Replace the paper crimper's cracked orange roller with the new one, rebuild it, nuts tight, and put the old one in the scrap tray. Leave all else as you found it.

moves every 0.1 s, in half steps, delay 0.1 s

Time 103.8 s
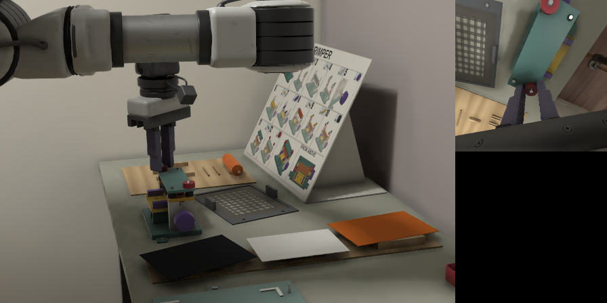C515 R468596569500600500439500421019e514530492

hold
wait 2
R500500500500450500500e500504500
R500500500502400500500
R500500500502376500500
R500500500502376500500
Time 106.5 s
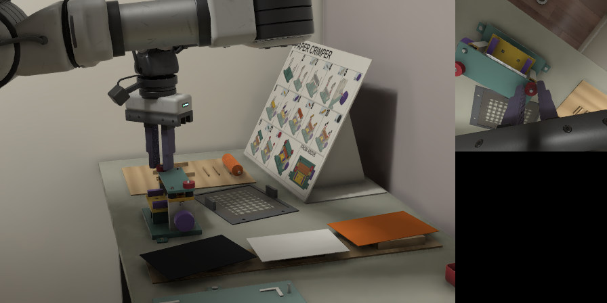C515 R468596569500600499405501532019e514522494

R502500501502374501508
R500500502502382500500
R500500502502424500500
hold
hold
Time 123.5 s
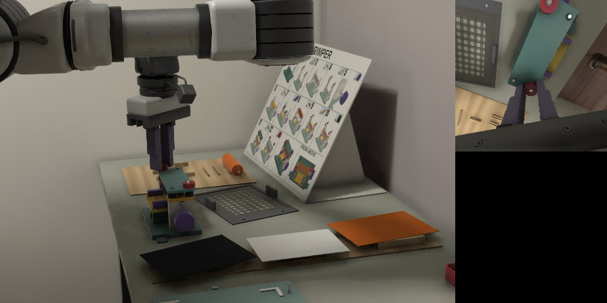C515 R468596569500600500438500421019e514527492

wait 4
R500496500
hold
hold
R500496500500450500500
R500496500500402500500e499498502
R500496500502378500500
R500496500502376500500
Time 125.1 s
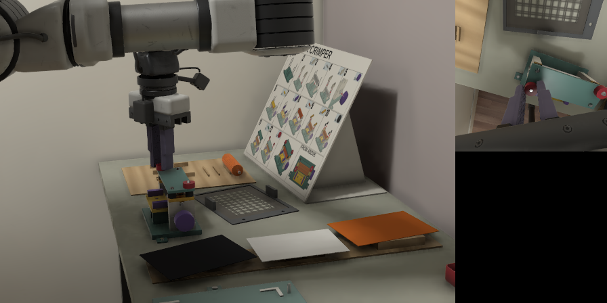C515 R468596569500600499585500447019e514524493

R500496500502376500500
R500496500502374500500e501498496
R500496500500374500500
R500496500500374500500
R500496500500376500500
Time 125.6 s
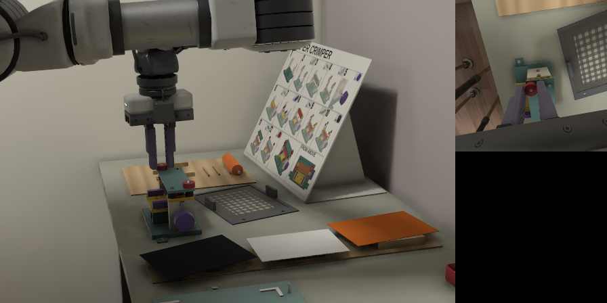C515 R468596569500600500584500554019e514523493

R500496500500376500500
R500496500502376500500
R500496500502374500500
R500496500500374500500
R500496500500374500500
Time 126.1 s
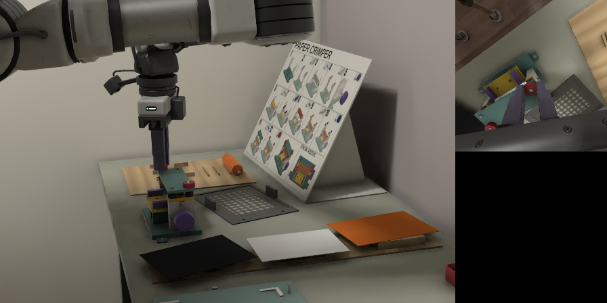C515 R468596569500600500489500599019e514521494

R500496500502376500500e501500496
R500496500502376500500
R500496500502374500500
R500494500502374500500
R500494500502376500510
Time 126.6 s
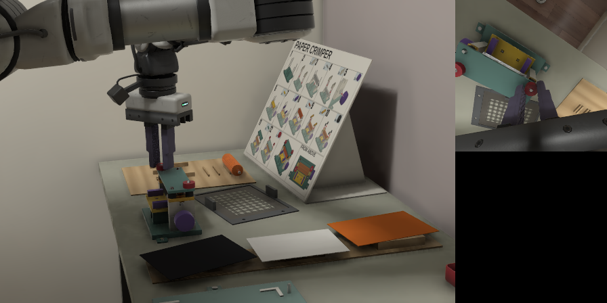C515 R468596569500600500406500533019e514520494

R500494500500376500509
R500494500500382500500
R500494500500424500500
R500496500500470500500
hold
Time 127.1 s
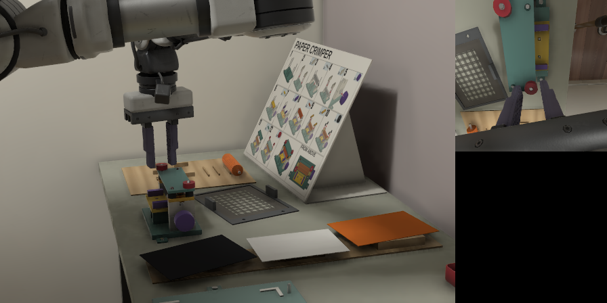C515 R468595569500600500410500457028e514518494

hold
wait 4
R500502500
hold
hold
hold
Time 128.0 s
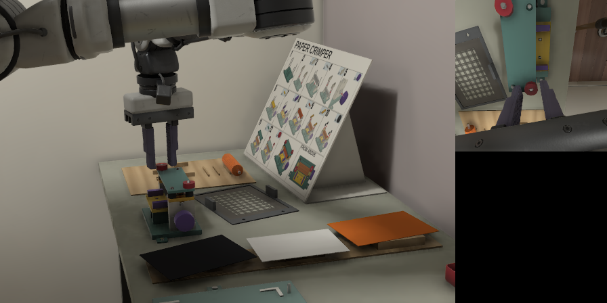C515 R468596569500600500410500457028e514519494

R500500500500548502500e500510498
R500500500500594502500
R500500500500616500500
R500498500500618500500
R500500500500620500500e500508500
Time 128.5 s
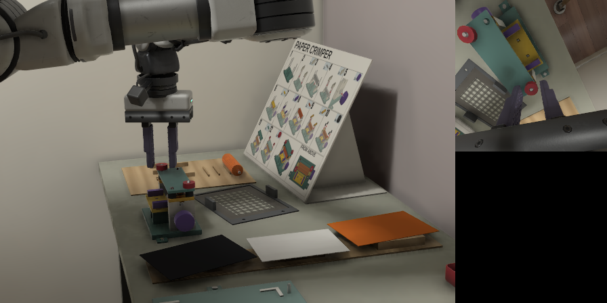C515 R468595569500600500404500529028e514520493

R500500500500620500500
R500500500498620500500
R500500500498618500500
R500500500500618500500
R500500500500620500500e500510500
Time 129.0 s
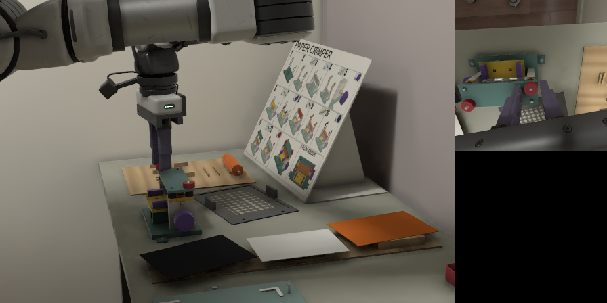C515 R468596569500600500480500598028e514521493

R500500500500620500500
R500500500500620500483
R500500498500618500500
R500500498500610500500
R500500500500572500500
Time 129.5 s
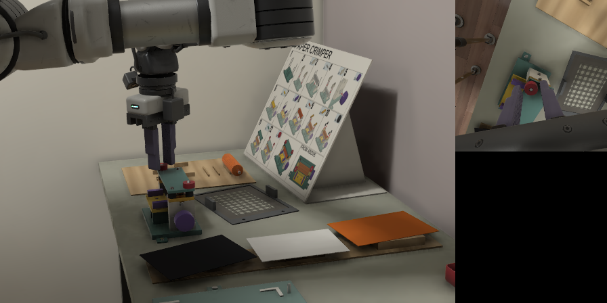C515 R468596569501600500575500566020e514522493

hold
hold
R500500500500500500500
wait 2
R500500500500452502500
R500500500500404502500
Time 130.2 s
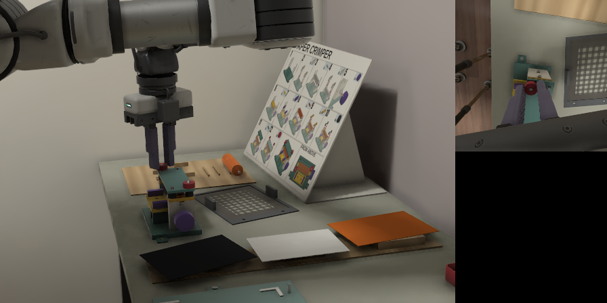C515 R468596569500600500576500566019e514522493

R500500500500382500500
R500500500500382500500e501500498
R498500500500382500500
R498500500500380500500
R498500500502380500500
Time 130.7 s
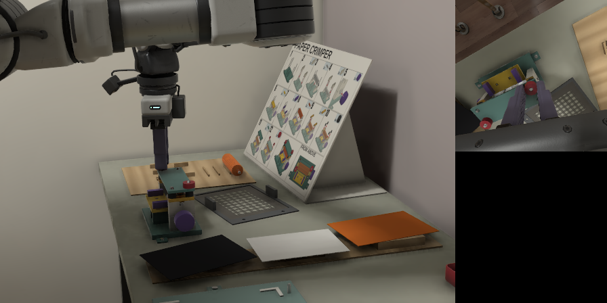C515 R468595569500600500480500598019e514521493

R500500498502380500500
R500500498500380500500
R500500498500380500500
R500498498500380500500
R500498498500382500500e501502496
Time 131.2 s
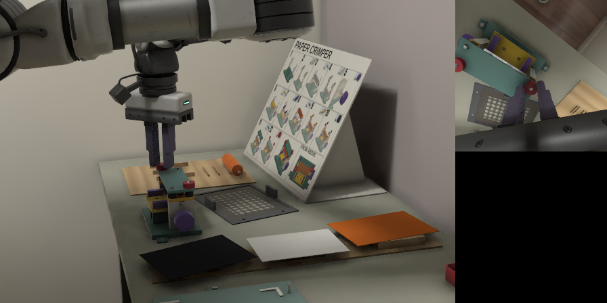C515 R468595569500600500404500529019e514519493

R500496498500382500500
R500496498500388500500
R500496498500426500500
hold
hold
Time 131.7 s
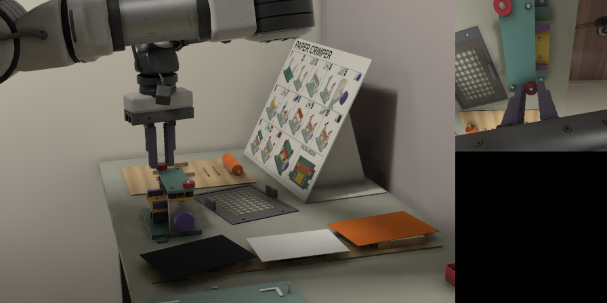C515 R468595569500600500410500456019e514520493

hold
R500498498500500500510
R500498498500500500508
hold
hold
R502500500
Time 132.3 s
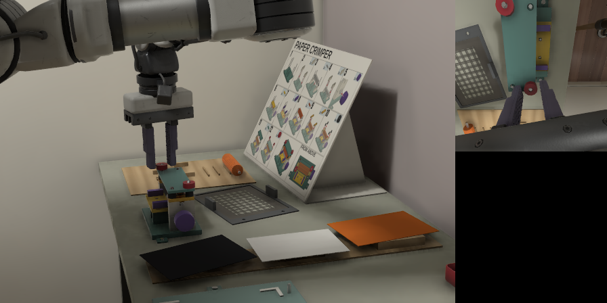C515 R468595569500600500410500455027e514520493

hold
hold
hold
R500500500500550500500
R500500500500598500500
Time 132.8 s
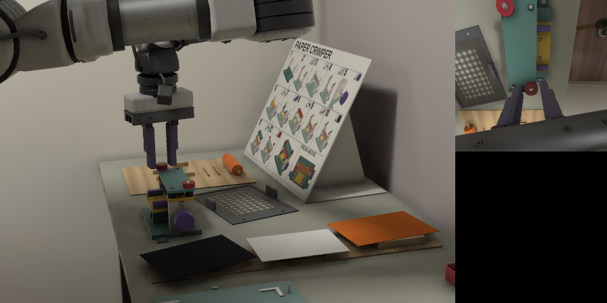C515 R468595569500600500409500458027e514520493

R500500500498620500500
R500500500498620500500e500506502
R500500500500622500500
R498500500500622500500
R500500500500622500500
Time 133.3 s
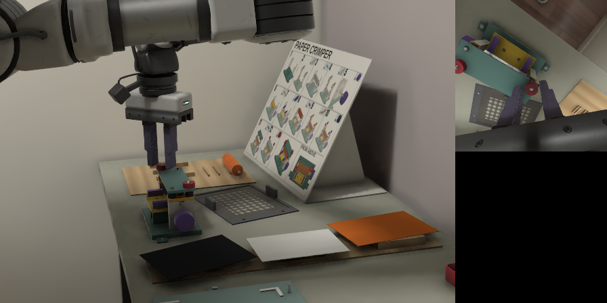C515 R468595569500600500427500568027e514520493

R500500500500622500500e501508498
R500500500500622500500
R500500500500622502484
R500500500500622502500
R500500500498614500500
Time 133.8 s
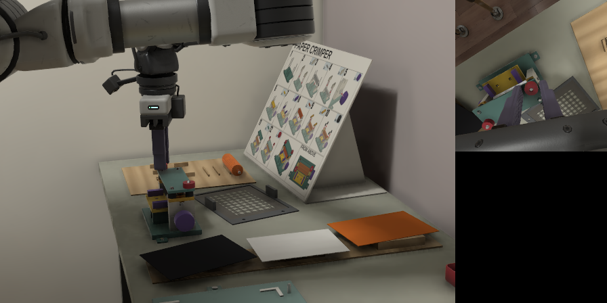C515 R468595569500600500516500599027e514521493

R500500500498572500500
R500500500500528500500
hold
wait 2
R500500500500500500504
hold
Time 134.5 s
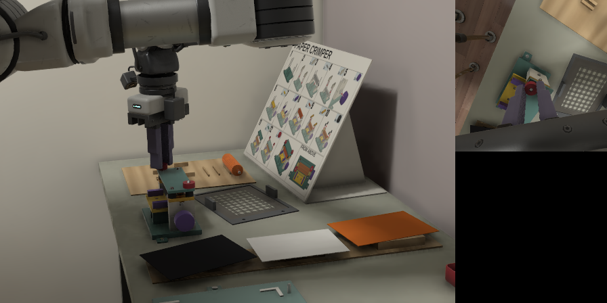C515 R468595569500600500556500583018e514522493

hold
R500500500500452500500
R500500500502402500500
R500500500502380500500
R500500500502380500500e501502496
R500500500500378500500
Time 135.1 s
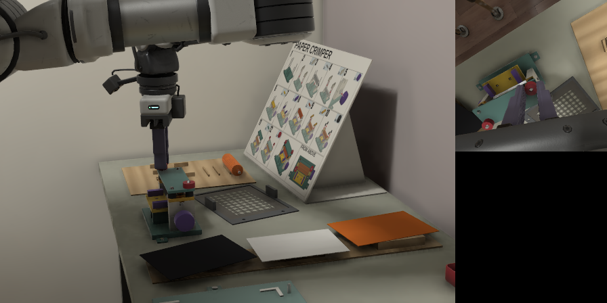C515 R468595569500600500494500600018e514521493

R500500500500378500500
R500500500502378500500
R500500500502378500500
R500498500500378500500
R500498500500378500500
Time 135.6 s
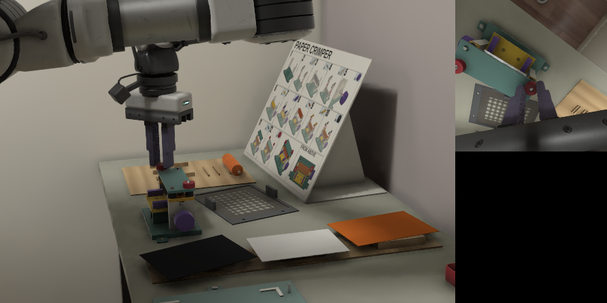C515 R468595569500600500405500530018e514520493

R500498500502378500500
R500496500502388500500
R500496500500428500500
R500496500500470500500
hold
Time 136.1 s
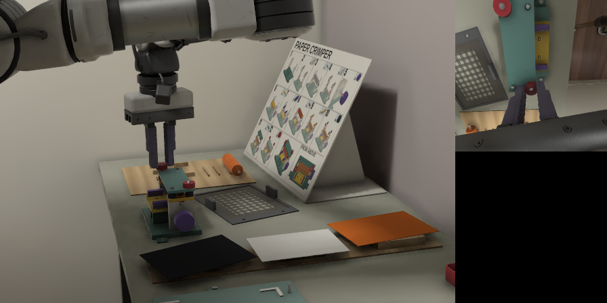C515 R468595569500600500410500456018e514519493

hold
R500498500500502500510
R500500500
hold
hold
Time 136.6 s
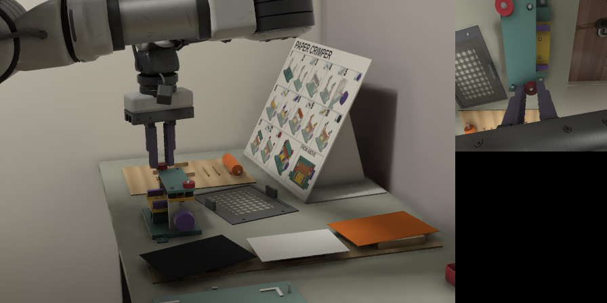C515 R468595569500600500410500456025e514519493

hold
hold
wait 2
R500500500500548500500
R500500500500596500500e500506500
R500500498500620500500
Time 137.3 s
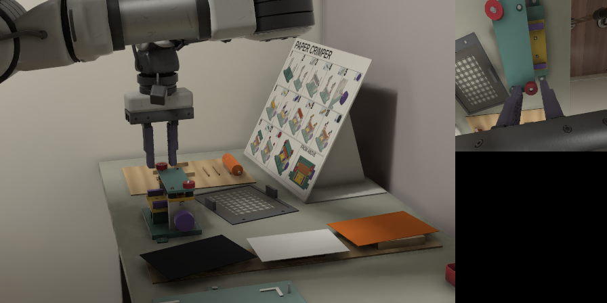C515 R468595569500600500401500488028e514520493

R500500500498620500500
R500500500498622500500
R500500500500622500500e500508500
R500500500500622500500
R500500500500622500500
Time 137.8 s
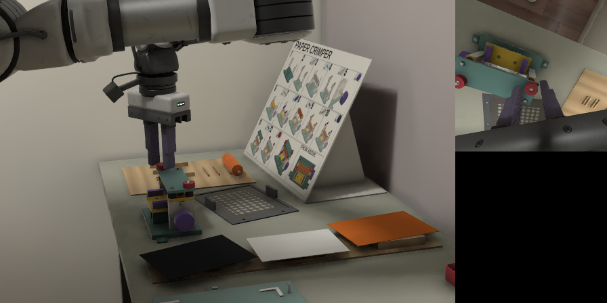C515 R468595569500600500443500582028e514521493

R500500500500622500500
R500500500500622500483
R500500500500622502500
R500500500500614502500e501512496
R500500500498572500500
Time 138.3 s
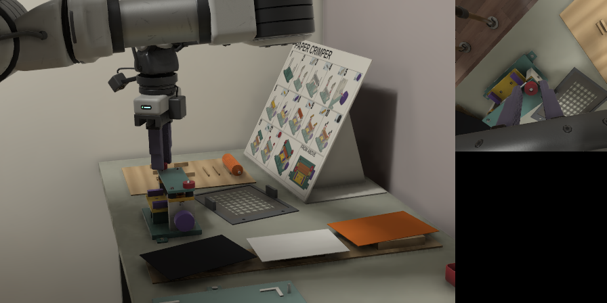C515 R468595569500600500545500589019e514522493

R500500500498528500500
hold
hold
R500500500500500500500
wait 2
R500500500500452500500
R500500500500404500500
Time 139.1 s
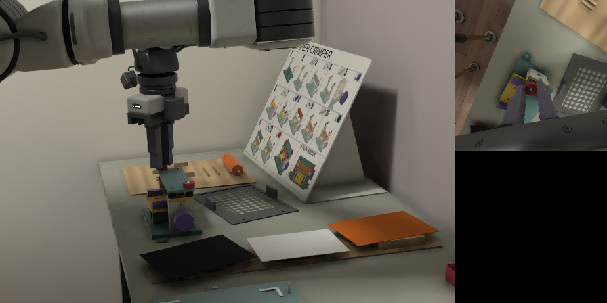C515 R468595569500600500554500584018e514522493

R500500500500380500500
R500500500500378500500
R500500500502378500500
R500500500502378500500
R500500500500378500500
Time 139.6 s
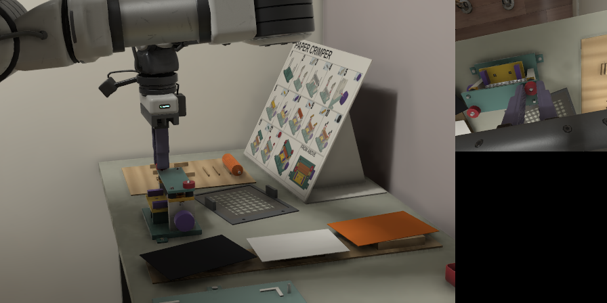C515 R468595569500600500452500588018e514521493

R500500500500378500500
R500500500500378500500
R500498500502380500500
R500498500502380500500
R500498500500386500500
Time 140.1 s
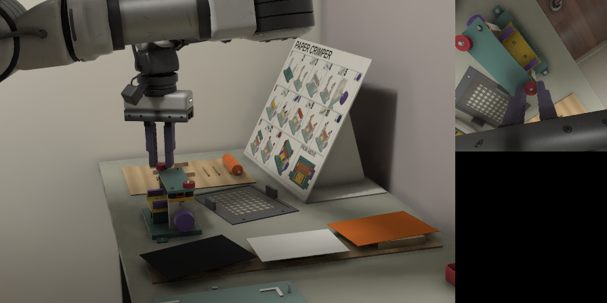C515 R468595569500600500400500510018e514519493

R500498500500426498500
R500500500
R500500500500494500500
hold
hold
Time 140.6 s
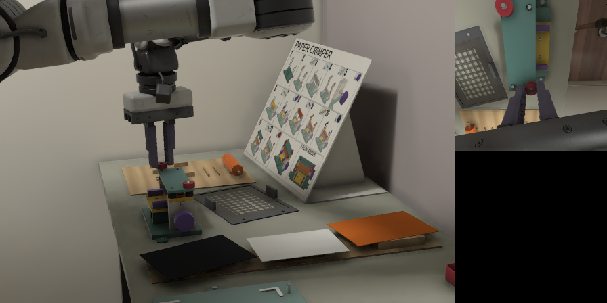C515 R468595569500600500410500456018e514519493

R500482500500502500500
R502466501500508500500
R510462514500536500500e499488502
R518472529500570500500
R525484541500596500500
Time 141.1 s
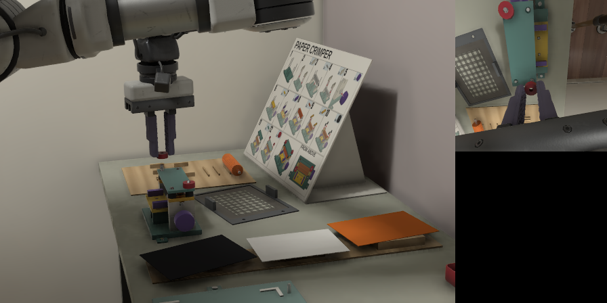C515 R469589571500600500404500472018e513516494

R530494546500610500500
R531500548500616502500
R531502550500618500500
R533500549498620500500
R531500548500620500500
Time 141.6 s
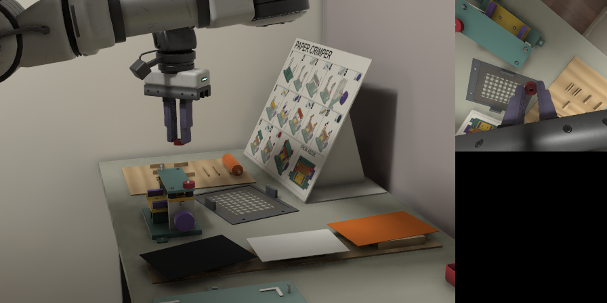C515 R477588583500600500425500566018e512515502

R531500548500618500500
R531500550500618500500
R531500550500620500500
R531504548500620500500
R531510548500618500500
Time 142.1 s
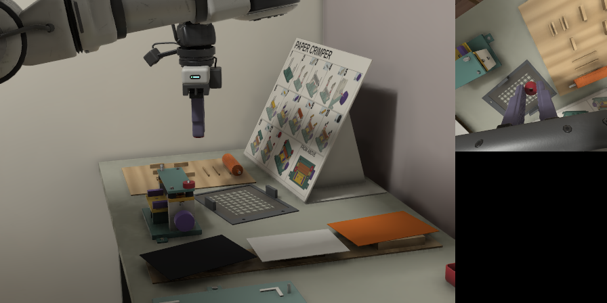C515 R485588596500600500523500597018e509514511

R531520550500618500500
R531540548500614500500
R527560543500606500500
R520588530500576500500
R510604516500542500500
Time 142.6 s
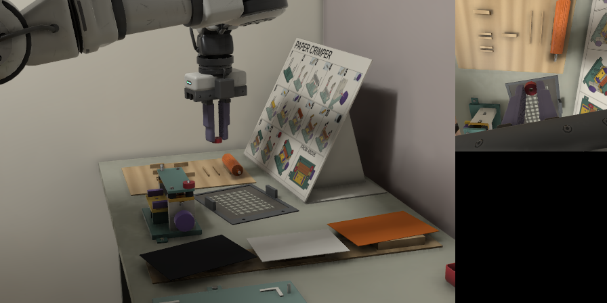C515 R493598608500600500594500534018e506520522

R504590507500516500500
R502560501
R500528500
hold
hold
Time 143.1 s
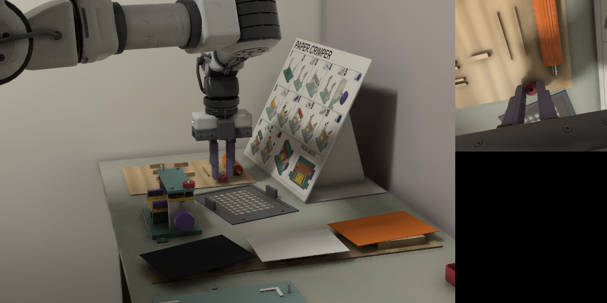C515 R494614609500600500597500523018e505528524

hold
R500502500
R500504500
R500508500
R500508500
R500510500
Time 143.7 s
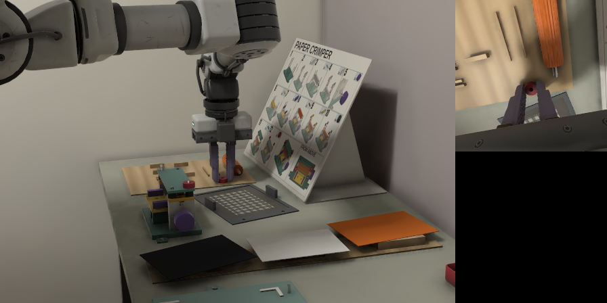C515 R494615609500600500597500523018e505528524

R500510498
R500500500
hold
hold
hold
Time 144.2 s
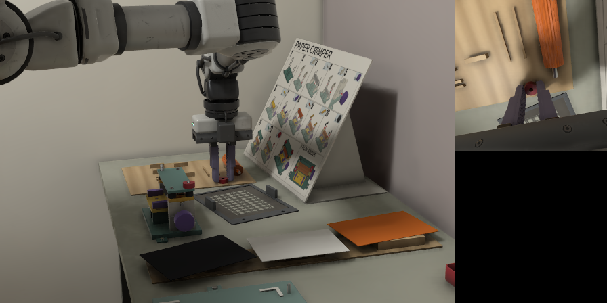C515 R494615609500600500597500523018e505529524

hold
hold
R500500498500500500513
hold
hold
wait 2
